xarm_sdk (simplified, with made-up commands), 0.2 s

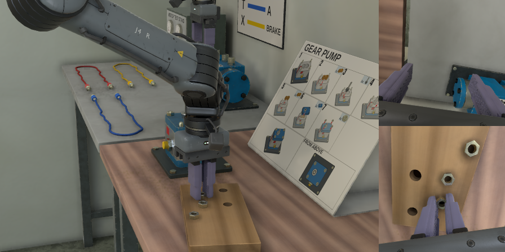R 287 -288 38, 0 0 -100, -99 -15 0, 16. L 479 282 215, 0 0 -100, 0 100 0, 94. Base. Camera -37 -1259 500, 28 91 -31, 96 -29 0
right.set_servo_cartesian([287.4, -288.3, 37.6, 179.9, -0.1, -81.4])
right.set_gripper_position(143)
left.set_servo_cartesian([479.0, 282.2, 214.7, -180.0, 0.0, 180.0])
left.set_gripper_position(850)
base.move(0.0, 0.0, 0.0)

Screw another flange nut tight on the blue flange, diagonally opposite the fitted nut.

right.set_servo_cartesian([287.4, -288.3, 44.6, 179.9, -0.1, -80.9])
right.set_gripper_position(0)
base.move(-0.2, -0.2, 0.0)
